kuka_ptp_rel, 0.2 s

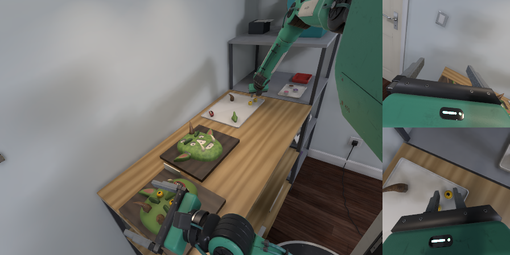R joints 16 85 -85 67 34 -22 -50, 223 -910 54, 7 -59 -80, -99 -12 0, 35. L joints -5 9 -22 117 -13 -24 -147, 576 93 285, 95 -30 -7, -27 -93 23, 110. Torso joints 854. Base. Camera 374 339 688, 20 -80 -57, -98 -16 -13

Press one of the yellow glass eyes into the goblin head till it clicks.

R: PTP_REL {A1 0.09, A2 -0.15, A3 0.01, A4 -0.19, A5 0.21, A6 -0.02, A7 -0.27}
